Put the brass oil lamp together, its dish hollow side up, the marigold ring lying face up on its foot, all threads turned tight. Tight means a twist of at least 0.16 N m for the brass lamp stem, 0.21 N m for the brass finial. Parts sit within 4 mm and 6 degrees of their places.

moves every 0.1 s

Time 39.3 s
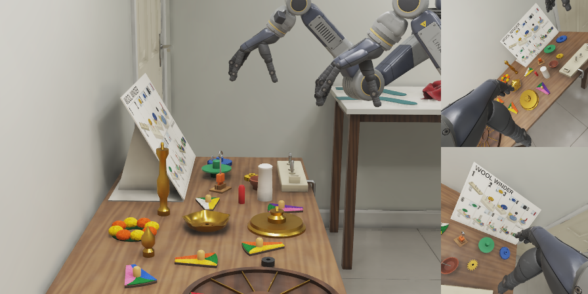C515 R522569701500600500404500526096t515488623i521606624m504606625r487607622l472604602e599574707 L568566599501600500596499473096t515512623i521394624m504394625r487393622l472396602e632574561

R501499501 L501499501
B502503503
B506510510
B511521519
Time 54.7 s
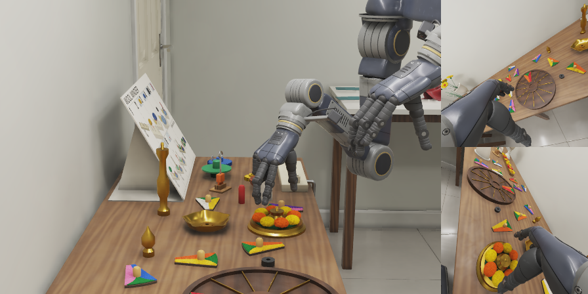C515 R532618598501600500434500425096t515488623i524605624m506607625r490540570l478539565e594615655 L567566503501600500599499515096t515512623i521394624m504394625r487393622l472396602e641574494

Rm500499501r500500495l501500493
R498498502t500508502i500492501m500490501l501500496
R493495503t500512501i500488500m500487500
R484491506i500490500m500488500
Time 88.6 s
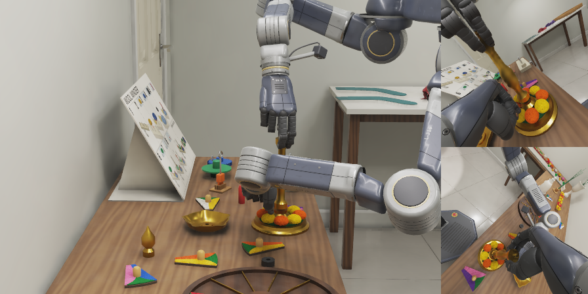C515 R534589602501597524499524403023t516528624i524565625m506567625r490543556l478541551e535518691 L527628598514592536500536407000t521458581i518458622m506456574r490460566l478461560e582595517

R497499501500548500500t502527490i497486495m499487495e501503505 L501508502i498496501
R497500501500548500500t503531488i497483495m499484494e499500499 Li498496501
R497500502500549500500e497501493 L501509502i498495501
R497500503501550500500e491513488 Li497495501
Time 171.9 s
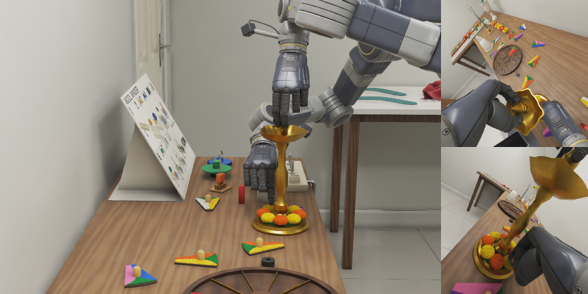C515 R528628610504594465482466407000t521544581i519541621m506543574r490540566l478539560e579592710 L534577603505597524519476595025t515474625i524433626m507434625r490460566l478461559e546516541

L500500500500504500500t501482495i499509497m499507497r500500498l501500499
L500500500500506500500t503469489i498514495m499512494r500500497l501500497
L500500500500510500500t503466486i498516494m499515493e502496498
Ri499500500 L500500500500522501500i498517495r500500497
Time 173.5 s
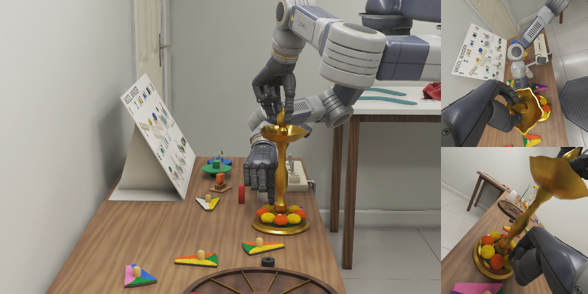C515 R528627610504594465482467407000t521544581i519540621m506543574r490540566l478539560e579592710 L534577603509597478537476410021t515471624i524435625m506436624r490458556l478458551e553534515

Ri499500500 L504500500499558501500e491520514
L504500500499559501500e488512519
L504500499499559500500t504472489i497515495e487509524
Ri499502500 L503500498499559500500e487504526
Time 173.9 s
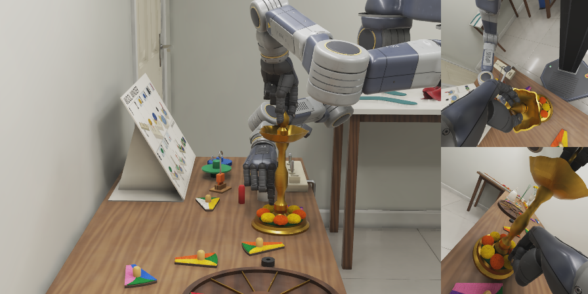C515 R528627610504594465482467407000t521544581i519540621m506543574r490540566l478539560e579592710 L534577603489597479454476414021t515471624i524435625m506436624r490457556l478458551e548541523

Ri499502501 L503500498500560501500
Re500501499 L503500497499560501500e490483526
L502500497499559501500e495457521
L502500497499559501500e500445520
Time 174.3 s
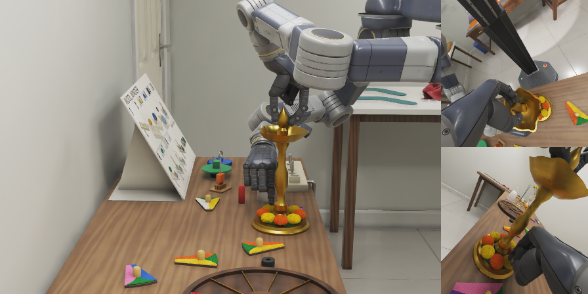C515 R528627610504594465482466407000t521544581i518541622m506543574r490540566l478539560e579592710 L534577603476597496405476482021t516471624i524435625m506436624r490457556l478458551e544533534

L501500497499559501500e502454523
Ri499502501 L500500497500557501500e501472521
Ri499503501 L500500497500550500500e500487514
L499500497499540501500
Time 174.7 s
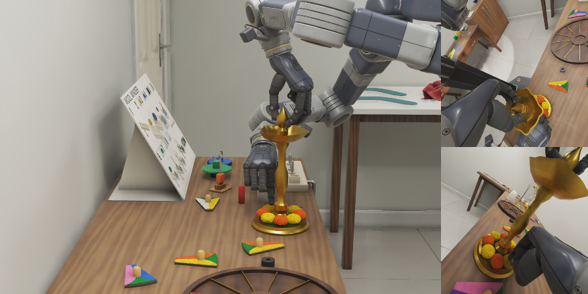C515 R528627611504594465483467407000t521544581i518541622m506543574r490540566l478539560e579592710 L534577603481597515422476558021t517472624i524435625m506437624r490457556l478458551e545519542

L500500498500526501500
Ri498504501 L500500498500514501500
hold
Lt501471488m500511496
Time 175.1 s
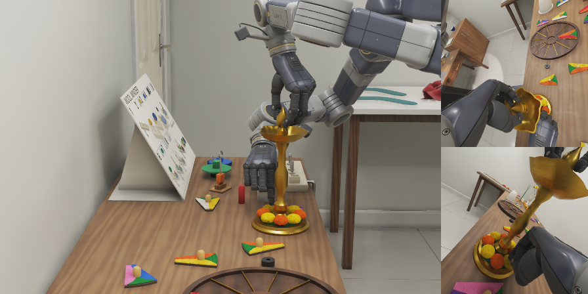C515 R528628611504594465482466407000t521544581i518542622m506543574r490540566l478539560e579592710 L534577603485597519440476577021t517472624i524435625m506436624r490457556l478458551e544520543

hold
hold
Ri499503501 Lt501479493i498511497m499508497
Ri499502501 Lt500494498i499503499m500503499
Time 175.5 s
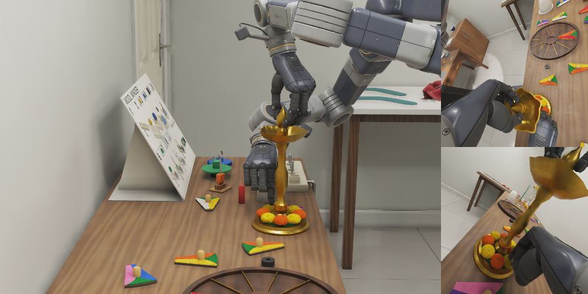C515 R528628611504594465482466407000t521544581i518542622m506543574r490540566l478539560e579592710 L534577603485597519440476576021t516472624i524435625m506436624r490457556l478458551e544520543

L501500499500496500500t500501500i500499500m500499500
L501500500501489500500t500502500i500498500m501498500e501498498
Ri499501500 L501500500501470500500t501502500i500496500m500496500
R500508500i499500500 L501499501500452500500t501503500i500496500m500496500e503500488
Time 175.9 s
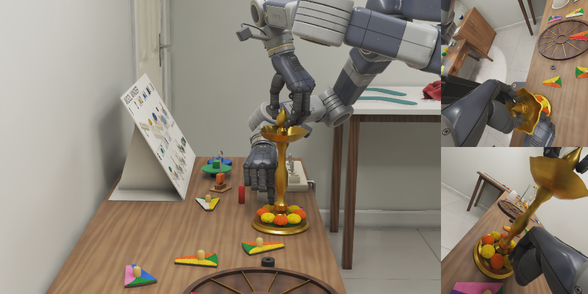C515 R528628611504594465482466407000t521544581i518542621m506543574r490540566l478539560e579592710 L534577603481597515425476561027t516475624i524433625m507434625r490457556l478458551e544520542

L501500502500443500500i500497500
L501500501500441500500t500502500i500499500r500501501l500501501e507497478
Ri500499500 L501499501501441500500t499501500r500501502
Ri500498499 L500499502501441500500t499500500m500499500r500502506l501502505e512491473
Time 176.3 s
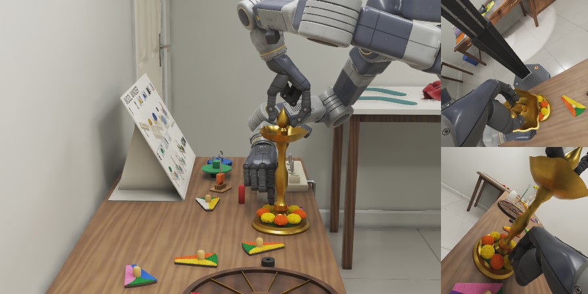C515 R528628610504594465482466408000t521544581i518541621m506543574r490540566l478539560e579592710 L534577603476597495405475481032t516477624i524430625m507431625r490458557l478459551e547519534

Ri500497499 L499500502501441500500r500501504l501501504e512496473
L499500501500442500500r500502507l501501506
L499499501501444499500m500499501r500501505
L499499501501445500500l500501504
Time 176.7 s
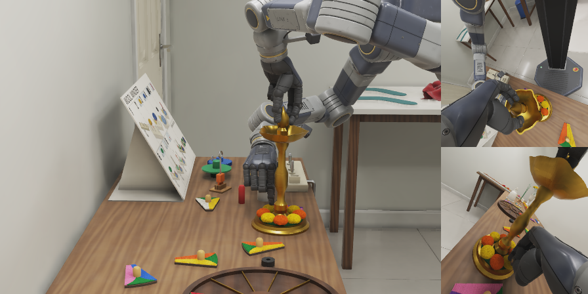C515 R528628610504594465482466408000t521544581i519540621m506543574r490540566l478539560e579592710 L534577603488597479454476415032t515477624i524430625m507430625r490460564l479461558e553516522

L499500500500448500500r500500502l500500502e514493482
L499500500500450499500e509501485
Ri500499499 L498500500501451499500e505506488
L498500500501451500500e503504493
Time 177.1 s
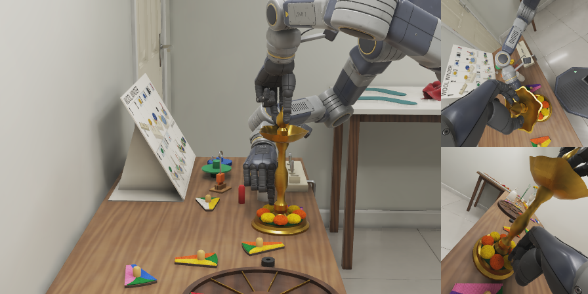C515 R528628610504594465482466407000t521544581i519540621m506543574r490540566l478539560e579592710 L534577603507597477526476406032t515477624i524430625m507429626r490460566l478461559e557514516

L499500499500450500500e500502499
L500500499500449500500e495504505
L500500500500449500500e489510509
L499500499500446499500e485511516
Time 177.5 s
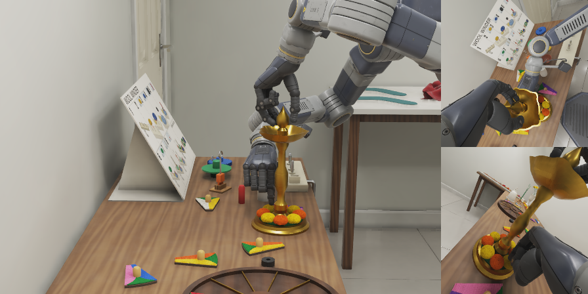C515 R528628610504594465482466407000t521544581i519540621m506543574r490540566l478539560e579592710 L534577603520597488583476450032t515477624i524430625m507429626r490460566l478461559e556517517

Ri500498499 L499500498500443499500e486501523
Ri500497499 L500500498500441500500e485500528
L501500499500441500500
L502500499500441499500e490490532
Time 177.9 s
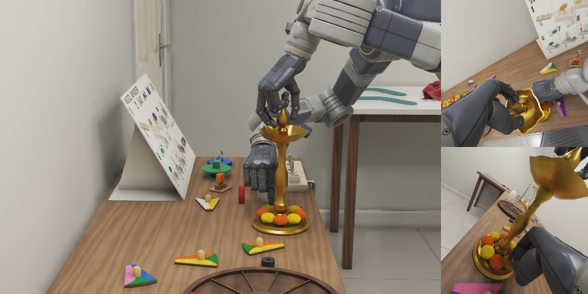C515 R528628610504594465482466408000t521544581i519540621m506543574r490540566l478539560e579592710 L534577603523597509592476531032t515477624i524430625m507429626r490460566l478461560e549518528

L502500498500441499500e494486531
L502500499500445500500
L502500499500451500500e495499521
L501500499500463499500
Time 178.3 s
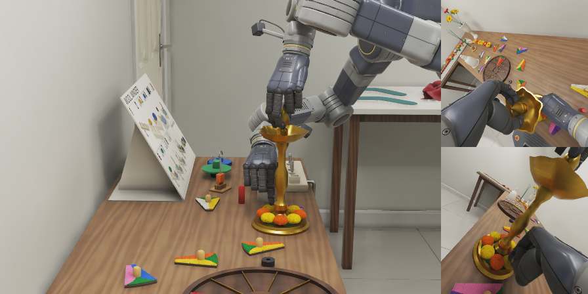C515 R528628610504594465482466408000t521544581i519540621m506543574r490540566l478539560e579592710 L534577603509597523539476589032t515477624i524430625m507429626r490460566l478461560e547514540

Ri500498499 L501499499500477500500
L501500499500488500500
hold
Ri500499499
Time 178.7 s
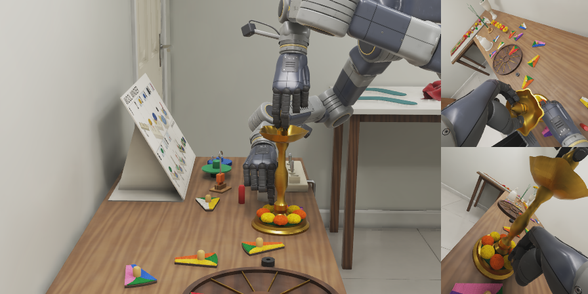C515 R528628610504594465482466408000t521544581i519540621m506543574r490540566l478539560e579592710 L534577603504597524518475595032t515477624i524430625m507429626r490460566l478461560e546515541

hold
hold
hold
Lt500495500i500504500m500506500
L500500500500501500500
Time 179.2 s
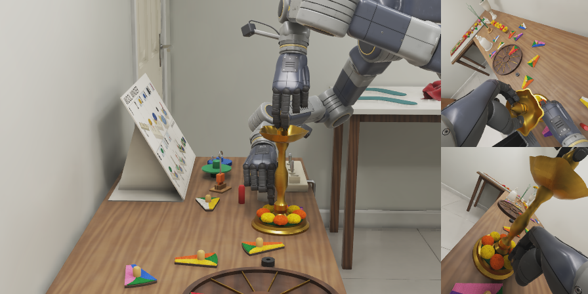C515 R528628610504594465482466408000t521544581i519541621m506543574r490540566l478539560e579592710 L534577603504597524518475595031t515476624i524431625m507430626r490460566l478461560e546515541

Ri500498499 Li500504500
Ri500497499 L501500500500502500500t500501500i500504500
L501500500500503500500t500499500i499500500
L500500500500505500500t501487496i499505498m499507497r500500499l501500499
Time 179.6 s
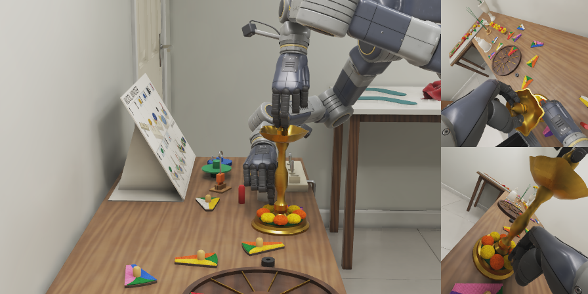C515 R528628610504594465482466408000t521544581i519540621m506543574r490540566l478539560e579592710 L534577603505597524521476595026t516475624i524434626m507434626r490460566l478461560e546515541

L500500501500508500500t502474492i498511497m499512495r500500497l501500497
L500500501500515500500t502476492i499511497
L499500500500532500500t501478493r500500497e504496489
L499500501500550500500i498511497r500500497l501500498
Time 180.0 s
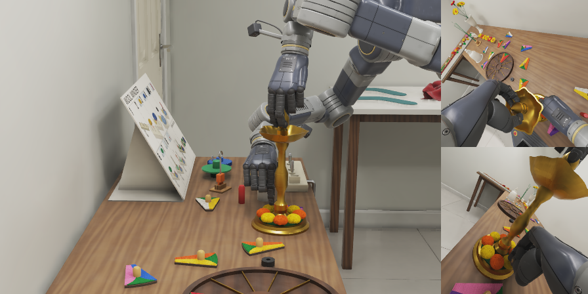C515 R528627610504594465482466408000t521544581i519540621m506543574r490540566l478539560e579592710 L534577603512597521547476585021t516472624i524435625m506436625r490460563l479461557e547514539

Ri500498499 L499500501500558500500m500511496l501500498e507502474
L499500502500559500500r500500497l500500498
Ri500499499 L500500502500559500500t501475491i498513496m500513495r500500497l500500498e509511468
L500500502500559500500t501477492i499512496m500512495l500500498
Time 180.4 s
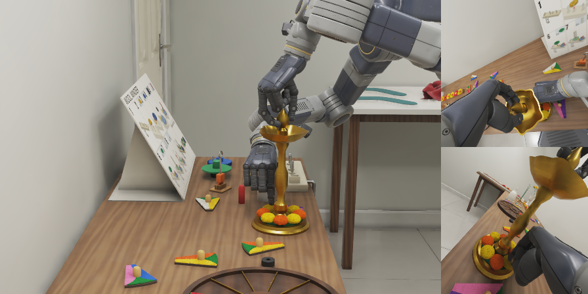C515 R528628610504594465482466408000t521544581i519540621m506543574r490540566l478539560e579592710 L534577603524597504595475518021t516472624i523435625m506436625r490460560l479461554e550517527

L501500502500558500500t500478493i499511497m500511496r500499497l500499498e509519471
Ri500499500 L502500502500557500500l500499498
L502500502500556500500t500477492i498512496m500512495e505526480
L502500502500556500500t501473490i498514496m500514494r500499499l500499499
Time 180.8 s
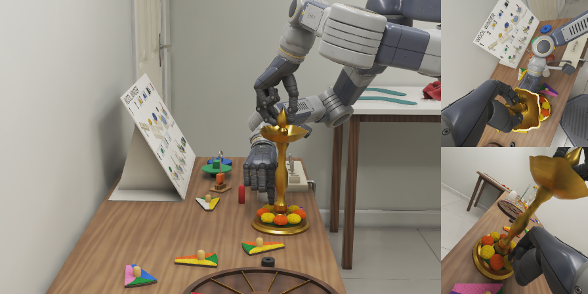C515 R528628610504594465482466408000t521544581i519540621m506543574r490540566l478539560e579592710 L534577603519597485576476439021t515471624i524435625m506435625r490459557l478460552e553526517

Ri500499499 L503500501500556500500
L503500501500557500500r500498499l500499499e495525503
Ri500500499 L503500500500558500500t502474490
L504500500500559500500e489518516
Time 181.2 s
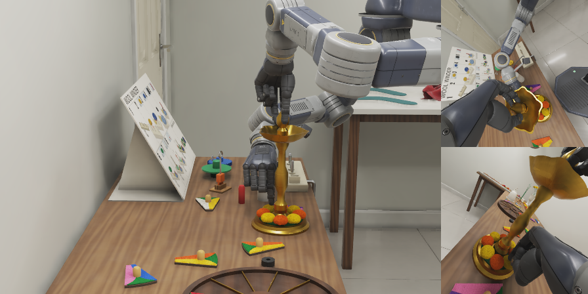C515 R528628610504594465482466407000t521544581i519540621m506543574r490540566l478539560e579592710 L534577603501597476504476403021t515471624i524435625m506435625r490458556l478458551e551538518

Ri500499500 L504500499499559501500e487511521
Ri500499500 L503500498499559501500e487504525
Ri500499500 L503500498499559500500
Ri500497499e501501498 L502500498499560500500e489492527
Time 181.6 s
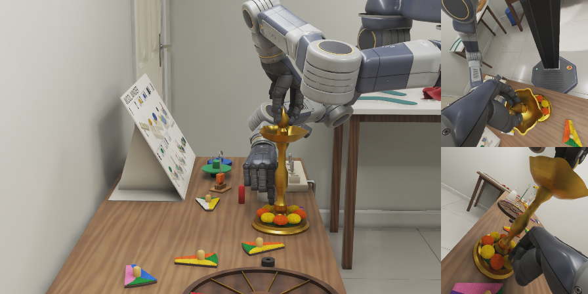C515 R528628610504594465482466407000t521544581i519541621m506543574r490540566l478539560e579592710 L534577603482597484427476436021t514472624i524436625m506436625r490457556l478458551e546541528

R501507500 L502500497500560501500e493467523
L501500497500559501500t503475491i497511496m499512495e498451520
R501507501 L501500497500559501500e500456522
L500500497500559501500e502464522
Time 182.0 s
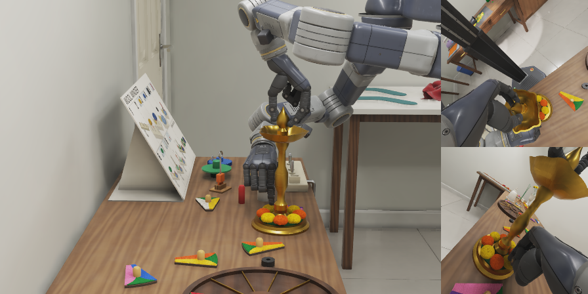C515 R528627610504594465482466407000t521544581i519540621m506543574r490540566l478539560e579592710 L534577603476597505405476517021t515472624i523435625m506436625r490457556l478458551e544525538

Ri500499499 L500500497500552500500e502477516
L500500498500543500500t501481494i499509497m500509497
Ri500499499 L500500499500531500500t501480493r499499500
L500500499500518501500t501476492i499511497m500510496e500498504
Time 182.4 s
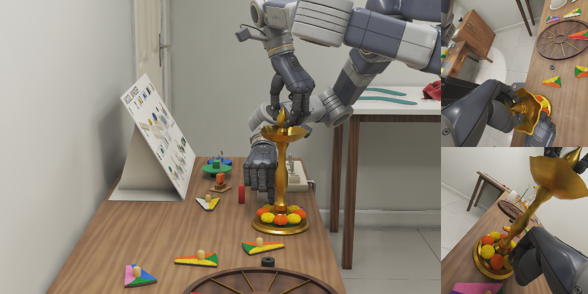C515 R528628610504594465482466407000t521544581i519541621m506543574r490540566l478539560e579592710 L534577603484597518435476572021t516472624i523435625m505436625r490457556l478458551e544520543

L500500499500509501500t501480493i499510497m500509496
Lt501479493m500510496
hold
Ri500498499 Lt501478493
Ri500497499 Lt500480494m500509497
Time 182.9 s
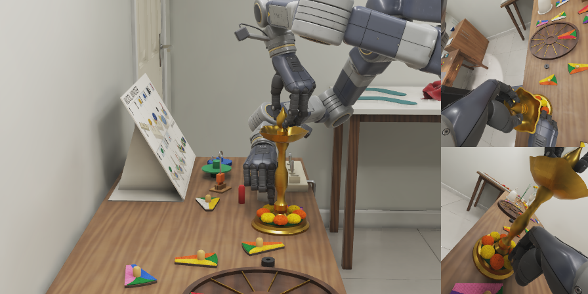C515 R528628610504594465482466407000t521544581i519541621m506543574r490540566l478539560e579592710 L534577603485597519441476577021t516472624i524435625m505436625r490457556l478458551e545519543

Lt500491498i499504499m500504499
Lt500501500i500499500m500499500
L501500500500497500500t500502500i500498500m500498500
L501500500500493500500t500502500i500497500m500497500
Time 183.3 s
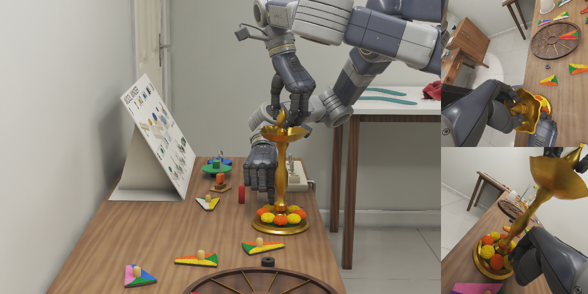C515 R528627610504594465482466407000t521544581i519540621m506543574r490540566l478539560e579592710 L534577603485597518438476575026t515475624i524433625m505434625r490457556l478458551e545519543

L501500500501477500500t500503500i500496500m500496500
Ri500498499 L501500501501456500500m500497500e502500490
Ri500499499 L502499501500444500500i500499500m500497500r500501502l500501501
L501499502500441500500r500502503l500501504e505498481
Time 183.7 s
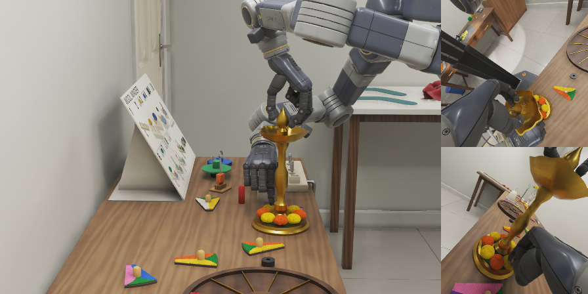C515 R528628610504594465482466407000t521544581i519540621m506543574r490540566l478539560e579592710 L534577603476597505405475520031t515477624i524430625m505431625r490457557l478459551e545519540

L501500502500441500500i500500501m501499500r500502507l500501503e508495477
Ri500499500 L500500502500441500500i500499500r500501504l501501505e511492475
L500500501501441500500
L500499501501441500500r500500502l500500503e513499471
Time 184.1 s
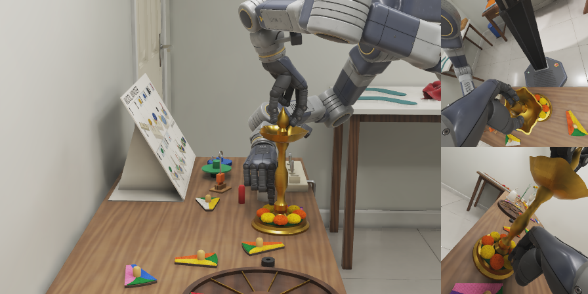C515 R528627610504594465482466407000t521544581i519540621m506543574r490540566l478539560e579592710 L534577603481597484425475438032t515477624i524430625m506430625r490459562l478460556e549517529

Ri500499499 L499499501501443500500l500500502
L499500501501445499500r500500502
Ri500500499 L499500500500447499500r500500502l501500501e515490481
Ri500500501 L499500500500450500500l501500501e510500484
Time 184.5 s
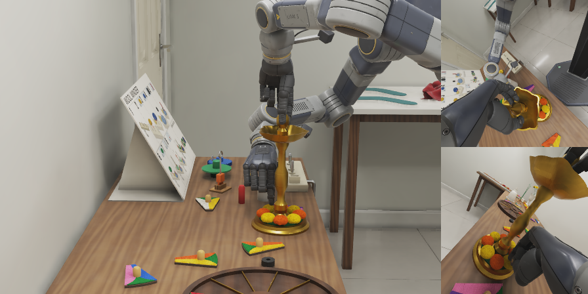C515 R528628610504594465482466407000t521544581i519541621m506543574r490540566l478539560e579592710 L534578603499597475494475403032t515477624i524430625m506430625r490459564l478460558e556513519

L499499500500451500500e506504488
Ri500499500 L499500500501451500500r500501501e504503492
Ri501496498 L499500499501450500500l500501501e501503497
Ri501497498 L499500498500450499500e497502503
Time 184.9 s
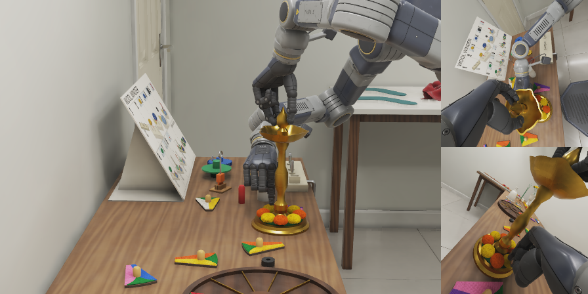C515 R528628611503594465482467407000t521542581i520541622m506543574r490540566l478539560e579592710 L534577603515597481561476425032t515477624i524430625m506430625r490460566l479461559e558515516

Ri500499499 L499500498500449499500e492504509
R502507499i499499499 L500500499500447500500e486511514
Ri498502501 L500500499500444500500e485506521
L500500498500442500500e485502527
